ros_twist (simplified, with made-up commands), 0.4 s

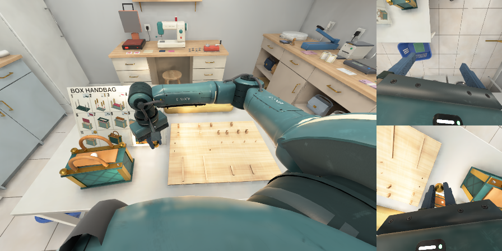R 428 -81 169, 0 -1 -100, -18 98 -1, 21. L 431 469 425, 1 0 -100, -78 63 -1, 110. Base. Head -29 46. Camera 100 -39 582, 61 -34 -72, -49 -87 0

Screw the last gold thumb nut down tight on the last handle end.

right_twist: {linear: {x: 0.005, y: 0.251, z: -0.001}, angular: {x: -0.01, y: 0.01, z: 0.89}}
right_gripper: {position: 0.000}
left_twist: {linear: {x: 0.000, y: 0.000, z: 0.000}, angular: {x: 0.00, y: 0.00, z: 0.00}}
left_gripper: {position: 0.110}
cmd_vel: {linear: {x: 0.000, y: 0.000}, angular: {z: 0.000}}
head: {pan: 0.00, tilt: 0.00}
